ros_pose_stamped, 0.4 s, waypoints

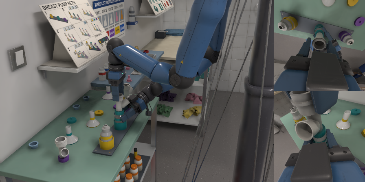R 467 77 887, 56 73 -39, 79 -61 0, 47. L 470 80 993, 0 0 -100, 5 -100 0, 57. Base. Camera 44 1126 1485, 28 -88 -39, -95 -30 -2
right_pose: {position: {x: 0.4669, y: 0.0766, z: 0.8868}, orientation: {x: -0.747, y: -0.367, z: -0.497, w: 0.245}}
right_gripper: {position: 0.0468}
left_pose: {position: {x: 0.4696, y: 0.0797, z: 0.9929}, orientation: {x: 1.000, y: 0.025, z: 0.000, w: 0.001}}
left_gripper: {position: 0.0570}
base: {forward: 0.0000, left: 0.0000, turn_left: 0.000}

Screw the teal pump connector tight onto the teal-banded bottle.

right_pose: {position: {x: 0.4666, y: 0.0764, z: 0.8861}, orientation: {x: -0.751, y: -0.369, z: -0.492, w: 0.241}}
right_gripper: {position: 0.0370}
left_pose: {position: {x: 0.4689, y: 0.0794, z: 0.9924}, orientation: {x: 0.961, y: 0.276, z: 0.004, w: 0.000}}
left_gripper: {position: 0.0170}
base: {forward: -0.0007, left: 0.0007, turn_left: 0.000}
